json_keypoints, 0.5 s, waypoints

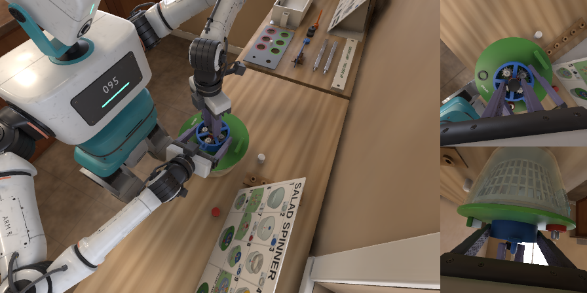R 369 110 153, -5 92 -39, -100 -6 0, 109. L 369 112 190, 0 0 -100, 90 -44 0, 38. Base. Camera 594 -219 745, -26 44 -86, 87 49 -1
{"right": {"points": [375.4, -0.7, 199.6, 433.7, 113.4, 153.1, 304.8, 106.1, 153.1]}, "left": {"points": [368.0, 112.4, 309.9, 394.7, 99.5, 190.1, 342.4, 125.3, 189.8]}, "base": [0.0, 0.0, 0.000]}

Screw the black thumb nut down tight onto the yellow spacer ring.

{"right": {"points": [375.5, -0.6, 194.5, 428.7, 112.2, 145.5, 309.7, 105.3, 145.5]}, "left": {"points": [368.9, 111.7, 310.1, 391.9, 100.5, 190.0, 345.3, 124.1, 190.2]}, "base": [-0.2, 0.0, 0.000]}
